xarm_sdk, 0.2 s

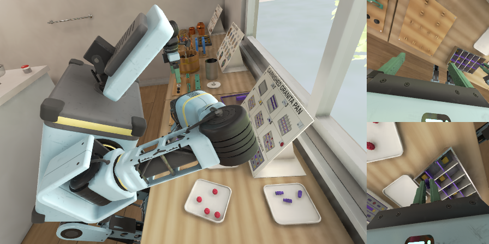R 347 -41 82, 0 -1 -100, -81 59 -1, 11. L 391 301 257, 1 0 -100, 0 -100 0, 110. Base. Camera 254 -605 659, 12 79 -60, 96 -24 -13
right.set_servo_cartesian([347.4, -41.2, 82.0, -179.6, -0.2, -126.1])
right.set_gripper_position(88)
left.set_servo_cartesian([391.2, 301.2, 256.8, -179.8, -0.4, 0.0])
left.set_gripper_position(850)
base.move(0.0, 0.0, 0.0)

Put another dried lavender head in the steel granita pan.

right.set_servo_cartesian([327.5, 8.6, 82.0, -180.1, -0.4, -115.1])
right.set_gripper_position(73)
left.set_servo_cartesian([391.3, 301.3, 256.8, -179.9, -0.5, 0.0])
base.move(0.1, 0.0, 0.0)
